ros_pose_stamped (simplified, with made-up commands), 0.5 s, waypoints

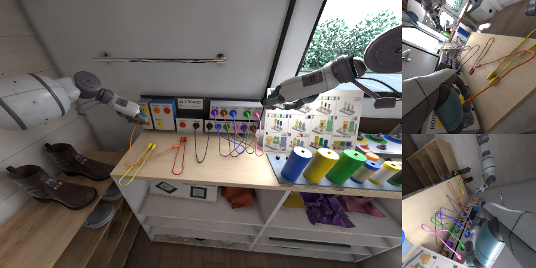R 708 -279 252, 64 -6 -77, 9 100 -1, 14, tips 24 34 133, 26 82 136, 9 54 93. L 859 314 100, 46 -5 -89, 11 99 -1, 0, tips 23 -44 132, 28 -72 135, 9 -56 79. Base. Head 0 35. Camera 264 0 454, 81 0 -58, 0 -100 0
right_pose: {position: {x: 0.7080, y: -0.2795, z: 0.2521}, orientation: {x: 0.038, y: 0.940, z: -0.020, w: 0.339}}
right_gripper: {position: 0.0136}
right_thumb: {thumb_x: 0.0242, thumb_y: 0.0339, thumb_z: 0.1327}
right_index: {index_x: 0.0256, index_y: 0.0821, index_z: 0.1356}
right_middle: {middle_x: 0.0089, middle_y: 0.0538, middle_z: 0.0927}
left_pose: {position: {x: 0.8592, y: 0.3139, z: 0.0997}, orientation: {x: 0.050, y: 0.970, z: -0.015, w: 0.236}}
left_gripper: {position: 0.0000}
left_thumb: {thumb_x: 0.0228, thumb_y: -0.0439, thumb_z: 0.1323}
left_index: {index_x: 0.0283, index_y: -0.0721, index_z: 0.1348}
left_middle: {middle_x: 0.0086, middle_y: -0.0563, middle_z: 0.0787}
base: {forward: 0.0000, left: 0.0000, turn_left: 0.000}
head: {pan: -0.002, tilt: 0.619}

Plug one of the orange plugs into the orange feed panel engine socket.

right_pose: {position: {x: 0.7079, y: -0.2796, z: 0.2525}, orientation: {x: 0.038, y: 0.940, z: -0.020, w: 0.339}}
right_gripper: {position: 0.0138}
right_thumb: {thumb_x: 0.0243, thumb_y: 0.0334, thumb_z: 0.1334}
right_index: {index_x: 0.0256, index_y: 0.0821, index_z: 0.1355}
right_middle: {middle_x: 0.0089, middle_y: 0.0538, middle_z: 0.0928}
left_pose: {position: {x: 0.8864, y: 0.3134, z: 0.0497}, orientation: {x: 0.040, y: 0.976, z: -0.008, w: 0.213}}
left_thumb: {thumb_x: 0.0269, thumb_y: -0.0586, thumb_z: 0.1251}
left_index: {index_x: 0.0300, index_y: -0.0567, index_z: 0.1253}
left_middle: {middle_x: 0.0086, middle_y: -0.0562, middle_z: 0.0782}
